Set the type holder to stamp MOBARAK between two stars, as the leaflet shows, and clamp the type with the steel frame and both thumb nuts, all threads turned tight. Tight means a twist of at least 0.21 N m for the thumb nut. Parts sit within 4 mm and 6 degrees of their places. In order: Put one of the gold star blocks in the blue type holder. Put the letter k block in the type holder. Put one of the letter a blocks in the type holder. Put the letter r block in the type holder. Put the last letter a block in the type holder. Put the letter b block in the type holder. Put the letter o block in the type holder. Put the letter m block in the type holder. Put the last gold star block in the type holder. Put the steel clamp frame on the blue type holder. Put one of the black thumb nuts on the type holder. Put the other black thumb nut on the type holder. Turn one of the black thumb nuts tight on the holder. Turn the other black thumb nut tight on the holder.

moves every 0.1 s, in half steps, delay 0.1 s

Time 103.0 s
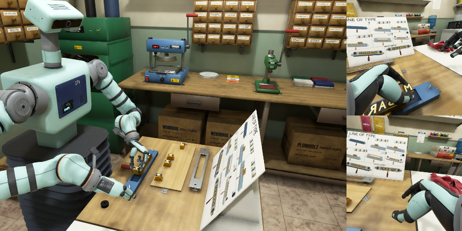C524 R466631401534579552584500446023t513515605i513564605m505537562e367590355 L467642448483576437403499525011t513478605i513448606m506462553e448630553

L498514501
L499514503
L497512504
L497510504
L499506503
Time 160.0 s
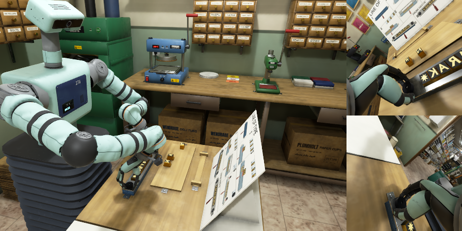C524 R462647431500600500404500473027t513520604i520559605m506559606e440582388 L478646494500600500400500497026t513480604i520441606m505441606e456619566

Rt500504500i500501500 Lt500497500m500499499
Rt500504500 Lt500496500
Rt500501500i500499500m500498499 Lt500495500
Rt500504499i500497500m500495499 Lt500499500i499502500m500501500
Rt501509497i500495499m500493498 Lt500495498i499505499m500503499
Rt501511497i499494499m499493498 Lt501491497i499507499m500506499
R497498499500516500500t501511497 L498498501502516499500t501489496i499508498m500506498
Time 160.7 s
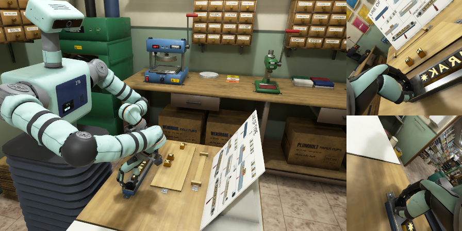C524 R462647431500600500404500473021t513524604i520558605m506558606e440582388 L478646494500600500400500497022t513476604i520441606m505441605e456619566

R499496498500560500500t501511497i499494499m500492498 L496498502502558499500t501489497m500506498
R499496498500596500500 L497498504501596502500
R498496496500612500500 L499496503501612502500
R498496496500616500500 L499496503499618503500
R495498496500616500500 L497498504499620503500
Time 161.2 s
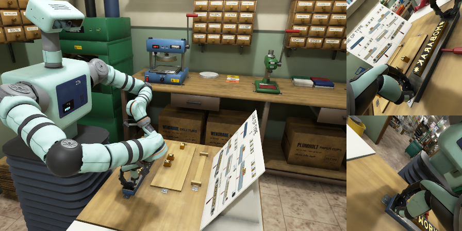C524 R462647431500600499410500544021t513525604i520558605m506558606e433583380 L478647494500600502423499564020t513475604i520442605m505442605e461602581

R495498496502614499500 L497498504499616503500
R495496496502610499500 L500498504499608503500e536414494
R495496496502606499500 L504498503499602503500
R496498497499608498500 L505498502499606503500
R495498498499612498500 L503496501499612503500
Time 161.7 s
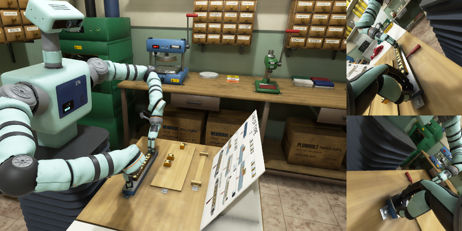C524 R462647430499600499493501600021t513525604i520558605m506558606e414585364 L479647495501600502516498599020t513474604i520441605m505442605e467580585

R495498498501610497500 L502496499499612503500
R492498502502604499500e451522486 L502498499499606503500
R492500502500602500500e454560500 L501496497501604502500
R494500501499608498500 L499496498502608499500
R495498503501614497500 L499496498502612499500
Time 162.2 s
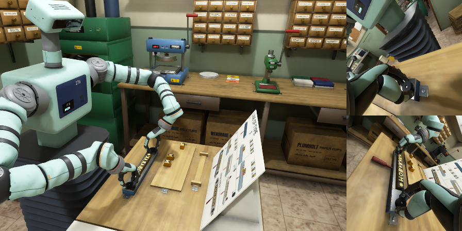C524 R461647431498600499581502559020t512526604i520558605m506559606e400587358 L480647494500600500593500537020t513474604i520441605m505441605e476583567

R495498503501616497500 L498496496502614499500
R497498504499616498500 L498498496502614499500
R497498504497616499500 L496498497504612498500e512482421
R497498504497592499500 L499496498504590498500
R497496504496544497500 L500496500502546499500
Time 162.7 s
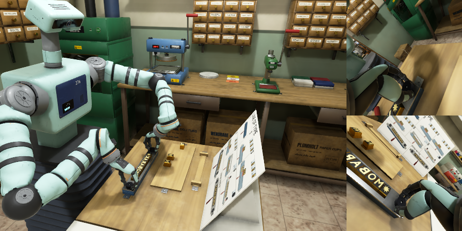C524 R461647431500600501590501457020t514525604i520558606m506558606e404613373 L479647493500600500578500437020t513474604i520441605m505442605e481581544

hold
hold
Rt499508498i499495499m499493498 L498496501501496497500t501492498i499507499m500505499
R498498501498496501500t500503499i500498499m500497499 L498496501501494497500t500497499i500503499m500502499
R497498499498490501500t500499500i500501500m500501500 L500496500500488500500t500501500i500499500m500499500
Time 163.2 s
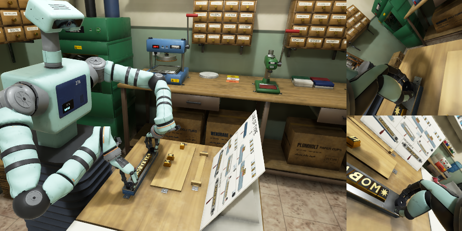C524 R461647431500600500585500448021t513525604i520558606m506558606e405619380 L479647493501600501570500429021t513475604i520441606m505441605e482580541

R496496500500478500500 L500498500500476500500t500501500m500499500
R497498499501442502500t500499500i500502500m500502500 L499498503499440498500t500502500i500498500m500498500
R496498497501406502500t500498500i500502500m500502500 L499498503499404498500t500502500i500498500m500498500
R497498499500388500500t499493500i500505500m500506500e468394417 L498498505499388498500t501507500i500495500m500495500
R497498499500384500500t499492500i500506500m500507500 L498498505497384499500t501507500
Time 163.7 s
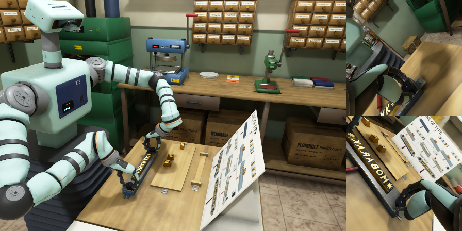C524 R461647431499600499600501498026t514523604i520562606m506561606e402607368 L480647493501600501597499475027t512477604i520438606m505438605e481581548

R497498499503386501500 L498498505497386499500t500506500i500498500
R499498498503388501500i500503500 L499498507498390501500i500501500m501500500e474500590
R503498496503394501500m500502500 L498496505498392501500t500502500m500501500
R506498494503396501500m500501500e542460507 L497498504497392499500m500502500
R507498496501394502500e546496518 L496498505497392499500
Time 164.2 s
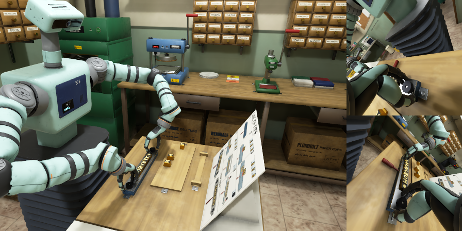C524 R461647430500600498552501586039t513515604i520568605m506566605e403582358 L480647494501600502571498571036t513484604i520436606m505435605e475581571

R503498501501390502500i500499500m500499500 L496498505497388499500
R501498502503402501500i500498500 L494498501496404497500
R501496502503424501500m500498500 L493498499495426498500i499500500
R501496502501438502500i500498500m500498500 L493498499496438500500
R499498503498442501500i500497500 L493498499498442501500
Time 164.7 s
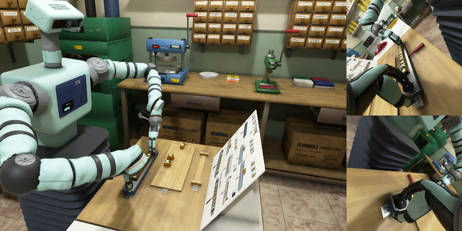C524 R462647430500600500469500595038t513515604i520566605m505565605e415584365 L479647495501600501492499600035t513485604i520437605m505437605e468576585

R499498503498426501500 L493498499500428500500
R500496504498404501500 L495498498499404498500
R500496504497390499500 L496498497498388496500i500499500
R500498504497386499500 L496498497498384496500
R500498504498386501500 L495498496501384497500
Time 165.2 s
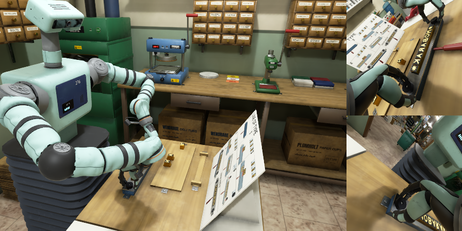C524 R462647431500600500408500540036t513515604i520564605m505564605e430584377 L478647495499600501420499560035t513485604i520437605m505437605e464591584

R499498503498388501500 L494498494501388497500
R498498501498420501500 L496496493503424496500
R496496502498466501500 L495496496503468496500
R496496502499492498500
hold
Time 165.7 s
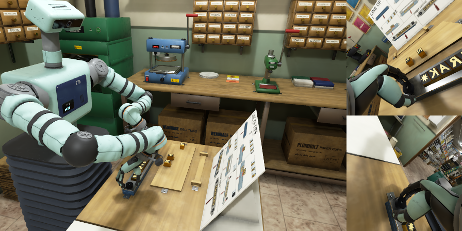C524 R463647431500600500404500472036t513515604i520563605m505564605e440582388 L478647494501600500400501495036t513485604i520436605m505437605e462611567

hold
Ri500498500m500499500 Lt500499500i500501500m500501500
Rt500504500i500495500m500495500 Lt500495500i500505500m500505500
Ri500495500
Rt500504500i500494500m500495500 L497496499i500505500m500505500
Rt500504500i500497500m500495500 Lt500497500i500505500m500505500
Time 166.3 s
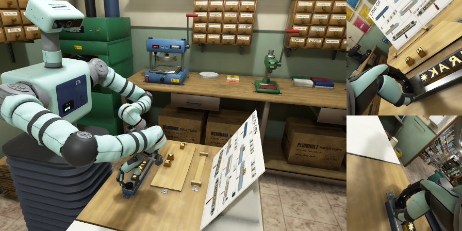C524 R463647431500600500404500472029t513518604i520559606m505560605e440582388 L478647494501600501400501496028t513481604i520440605m505441605e462612567

Rt500504500i500500499m500499500 Lt500497500i500501500m501500500
Rt500504500m500501500 Lt500497501m500499500
Rt500504500 Lt500496500
Rt500504500i500501500 Lt500496500
Rt499504500 Lt500494500
Rt500502499i499500500m500498499 Lt500496499i500503499m500503499
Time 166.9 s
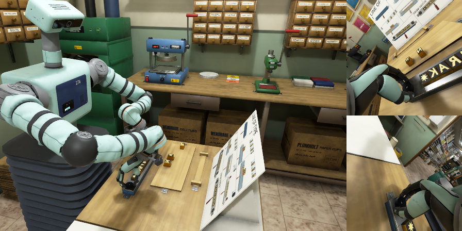C524 R463647431500600500404500472024t513524605i520560605m506560606e440582388 L478647494501600501400501496023t513476605i520441606m505440606e462612566

Rt500504499i499498500m500496499 Lt501492498i500506499m500505499
L500498500500502500500t501488496i499508498m500507497
R497498499500518500500t500505499 L498498501500518500500m500506498
R499496498500542500500t500506498i500497500m500496499 L498496501501542502500t501487496m500506498
R499496498500554500500t501507498 L498496501499556503500
R498496496500558500500t501507498i500497499 L498496501498560501500
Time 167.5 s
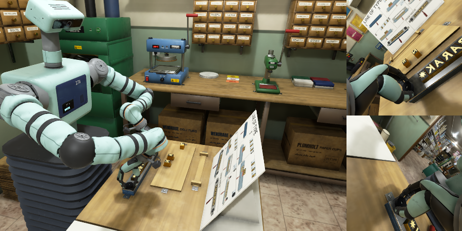C524 R463647431500600500400500493022t513525604i520559605m506559605e439582387 L478647494500600501401500517020t513475605i520442605m505443605e463608570

R496496497500576500500t501508498i500496499m499494498 L498496501498576501500
R496496497500600500500t501509498 L499498503501600502500e503414564
R495498496502610499500t501510497i499495499m499493498 L499498503501612502500
R495498496501612497500t501511497m500493498 L499498503499614503500
R496496497502598499500e436498446 L499498503496598502500
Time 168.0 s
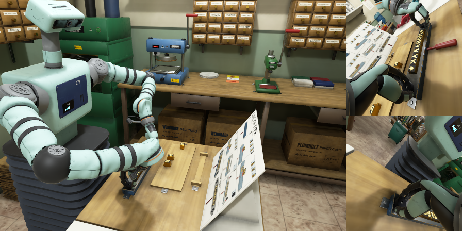C524 R462647430500600499429500571021t513525604i520558605m505559605e428584375 L478647494500600502449498586020t513475604i520442605m505442605e465589585

R496496497502576499500 L501496502496574502500
R496496497500562500500 L501496502498562501500
R497496499500558500500 L501496502498558501500
R497498499501572497500 L503498501501572502500e519502472
R495498498499596498500 L502498499503596501500
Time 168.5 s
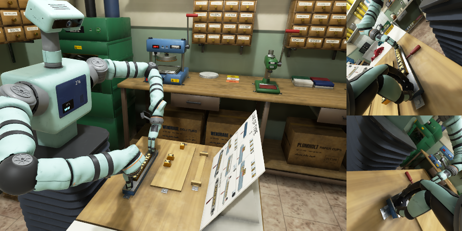C524 R462647430499600499492501600021t513526604i520559605m505559605e414583364 L479647495501600500515499599020t514474604i520441605m505442605e469575584

R495498498499608498500 L499496498501608502500t499489497i499509498
R494498501502604499500e451510481 L501498497499608503500
R493498504502602499500e445568496 L501498497501606502500
R495498503499608498500e457594512 L499496498502610499500
R496498502499616498500 L499496498502614499500
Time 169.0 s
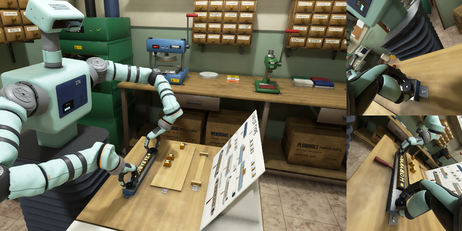C524 R461647430498600499578502563020t513526604i520559605m505559605e401587358 L479647494500600500591500541020t513474604i520441605m505442605e477580567

R497498504498620496500 L499498498502616499500
R497498504498618496500 L499498498502614499500
R499498503499614498500 L498496496502614499500
R499496503497598499500 L498496496502598499500
R499496503495554498500 L499496498502554499500t502489496
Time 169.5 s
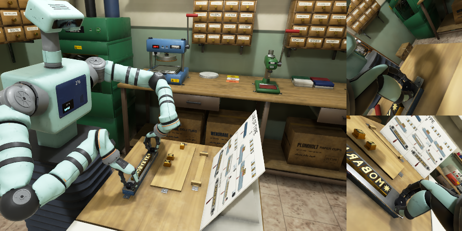C524 R461647431499600502592501460021t514526604i520559605m506559605e402613373 L479647493499600500579500439020t512474604i520442605m505442605e482580544

R498496501495516498500 L500496500502518499500
hold
hold
Rt500507498i499496499m500495499 L500496500501496497500t501493498i499506499m500504499
R497496499500496500500t500502500i500499500m500499500 L500496500501494497500t500498500i500501500m500501500
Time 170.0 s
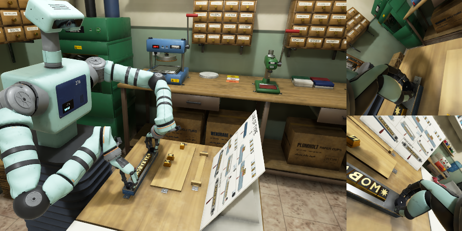C524 R461647431500600500585500447021t514526604i520559605m505559605e404621381 L479647493499600500569501427020t512474604i520441605m505442605e482579540

R497496499500490500500t500499500i500501500m500501500 L500496500501488497500t500501500i500499500m500499500
R497496499500476500500t500499500i500502500m500502500 L500496500499476498500t500501500i500499500m500499500
R497498499500442500500t500498500i500502500m500502500 L501498502499440498500t500502500i500498500m500498500
R498498496500406500500t500498500i500502500m500503500 L499498503500404500500t500503500i500498500m500498500
R498498496500388500500t499492500i500505500m500506500 L498498505500390500500t500508500i500495499m500495499
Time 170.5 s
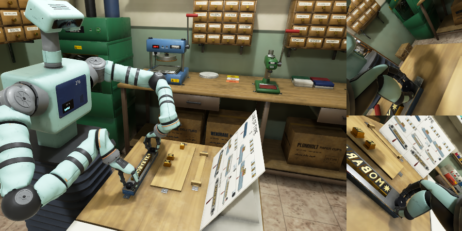C524 R461647431500600500597500477025t514523605i520561605m505560605e403614374 L480647493500600500589500455025t512476604i520439606m505439606e482579544

R499498498500384500500m500506500 L498498505500386500500i500495499
R499498498501384502500t499494500i500504500m500506500 L498498505500386500500t501506500i500497500m500498500e482500587
R499498498501388502500t499497500i500503500 L499498507500390500500i500501500m500501500
R501498497503394501500 L498498505499392498500
R503498496503396501500m500501500 L497498504499394498500
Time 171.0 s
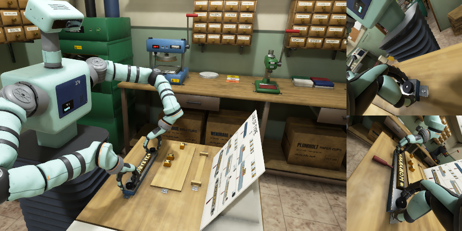C524 R461647430500600498567502574039t513516605i520567605m505567605e400588358 L480647494500600502584499555036t513484604i520435605m505436605e477580566

R505498497503396501500m500499500 L496498505497394499500
R504498500501392502500i500499500 L496498505497392499500
R501496502501404502500m500498500 L494498501497406499500
R502496504501424502500i500498500 L493496499497426499500m500500501
R501498502501438502500i500497500m500497500 L493496499498438501500i499500501
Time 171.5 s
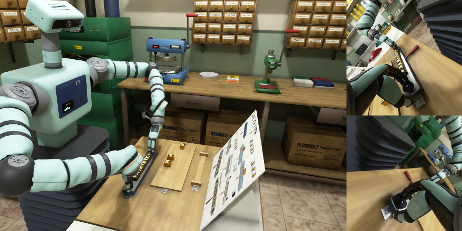C524 R462647430500600499482501598039t513515605i520567605m505566605e413584363 L479647495500600502506498600036t513485604i520436605m505436605e470575582

R499498503500442500500i500497500 L493498499498442501500
R499496503500430500500 L493500499499430498500
R499496503498408501500 L493500499499410498500
R500498504498394501500 L496500500499394498500i501500500
R502498504498388501500 L497500499501386497500
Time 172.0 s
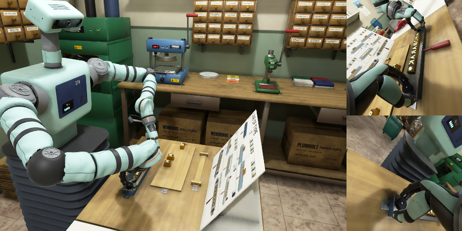C524 R462647430500600500421500561036t513515605i520564605m505563605e426585373 L478647495499600501439499579035t513485604i519437606m505437606e466584586

R502498504497386499500 L498498496502386499500i501500499
R500496504499386498500 L497498495502386499500
R497496504498412501500 L494498494503412496500m500499500
R496496502498458501500 L494498494503460496500i499500500
L495498498
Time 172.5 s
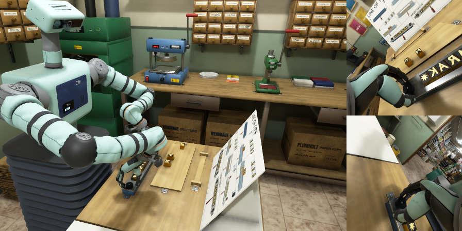C524 R463647431499600500403499474036t513515605i520564605m505563605e439583388 L478647494500600499400500498036t513485604i521437605m505436606e465607569

hold
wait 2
Rt500502500i500498500m500498500 Lt500498500i500502500m500503499
Rt500505500i500495500m500495500 Lt500495500i500504500m500506499
Lm500505500
Rt500505500i500495500m500496500 Lt500496500i500504500m500504500
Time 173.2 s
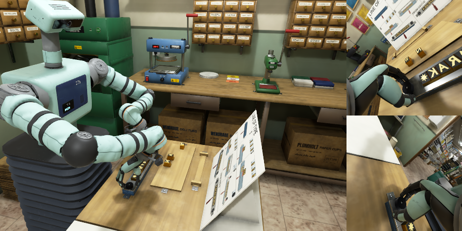C524 R463647431500600500404500473032t513517605i520562605m505561605e440582388 L478647494500600500400500497032t513483604i520439605m505438605e465608567

Rt500504500i500495500m500501500 Lt500497500i500504500m500504500
Rt500505500i500500501m500501500 Lt500497500m500502500
Rt500505500i500501500 Lt500497500i500499500m500499500
Rt500505500 Lt500496500m500499500
Rt500501500i500497499 Lt500499500i500501500m500501500
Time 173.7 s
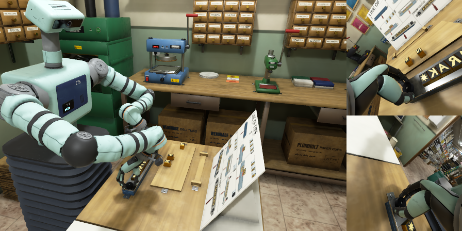C524 R463647431500600500404500473023t513524605i520559606m505560605e440582388 L478647494500600500400500497024t513478604i520441605m505441605e465608567

Rt500504499i499494499m500498500 Lt500495499i500504500m500504499
Rt500505498m500497499 Lt500491497i500506499m500506498
hold
R498498501499508498500t500506498 L497496499500508500500t501491498i499505499m500506499
R497498499499548498500t500507498i500495499m500497499 L496498502500546500500i499505499e507460542
R498498496502592499500t500508498i499494499 L497498504501590502500
R498498496502612499500t501509498 L497498504499612503500t501490498
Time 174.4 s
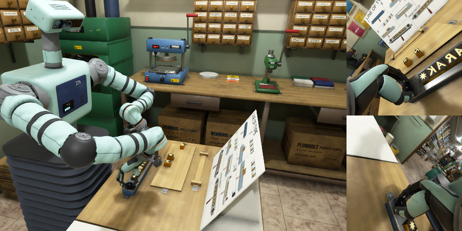C524 R463647431500600499401500488021t513525604i520558605m505559605e439583386 L478647494500600501401500512021t513476604i520443605m505443605e466604571

R498498496502616499500m500496499 L497498504498618501500t500489497i499506499m500506498
R496498497502614499500t502510497i499493498m500495499 L497500504498618501500
R496498497502608499500t502511497 L499500503499612503500t500490497
R496498497502590499500 L499498503497592504500i500507498e523424492
R497498499502570499500 L501498502496570502500
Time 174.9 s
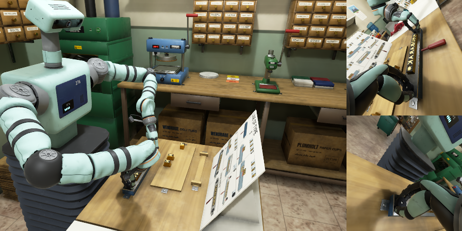C524 R462647430500600499442501581020t513526604i521557605m506559605e423586370 L478647494500600502463498593020t513475604i519442605m505443605e466581586

R497498499502560499500 L501498502498558501500
R497498499500560500500 L501498502501558502500
R497498499499578498500 L501498502503578501500
R496498500499598498500 L503498501501600502500
R496500500499604498500 L500498500499606503500
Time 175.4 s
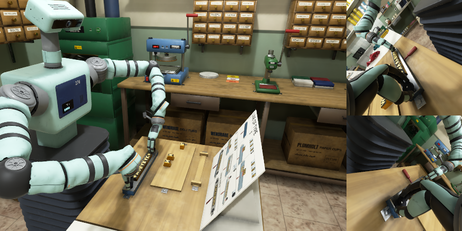C524 R462647430500600499505501600020t513526604i521558605m506559605e410585362 L479647494501600501527499596020t514475604i520442605m506443605e472572580

R494500501502600499500e454516486 L502498499499604503500
R494500501502602499500e453556498 L502498499501606502500
R495500503499610498500 L501498497502612499500
R496498502499616498500 L499498498502614499500
R499498503499618498500 L499498498502616499500
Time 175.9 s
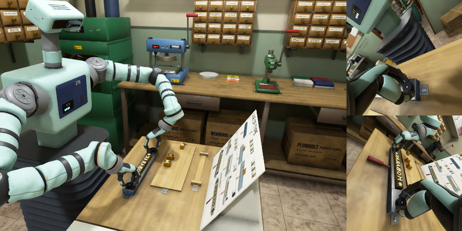C524 R461647431499600500586501550020t513527604i521558605m506560605e399592359 L479647494500600500596500527020t513475604i520442605m505443605e479579561

R499498503499618498500 L499498498502616499500
R499498503496616497500 L499498498502612499500
R499498503496590497500 L499496498502590499500
R499496503496544497500 L502496499501546497500
hold
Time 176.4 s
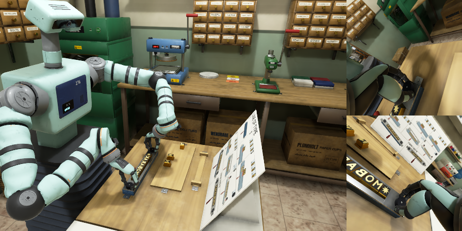C524 R461647431501600501588500452020t514526604i521558605m506559605e403619378 L479647493499600500574501432020t513475604i520442605m505443605e482578541

L500498500501502497500
R499496498498500501500
hold
hold
R497498499499498498500t500506498i499496499m500497499 L502496499502498499500t501495499i499504499m500504499
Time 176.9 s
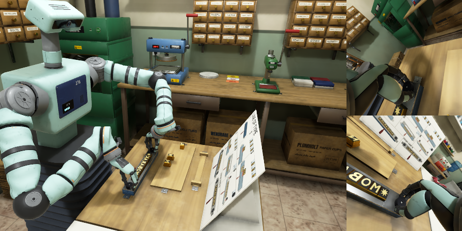C524 R461647431500600500585500447020t514526604i521558605m506559605e404621381 L479647493499600500569500428020t513475604i520442605m505443605e482578540

R497498499500494500500t500501500i500499500m500499500 L502496499502494499500t500499500i500501500m500501500
R497496499498488501500t500499500i500501500m500501500 L502498499501488497500t500501500i500499500m500499500
R497496499498478501500t500498500i500502500m500502500 L500498500499476498500t500502500i500499500m500499500
R497498499500442500500t500498500i500502500m500503500 L501498502499442498500t500503500i500498500m500499500
R497498499500404500500t500498500i500503500m500503500 L499498503501406497500t500503500i500498500m500498500e496500552
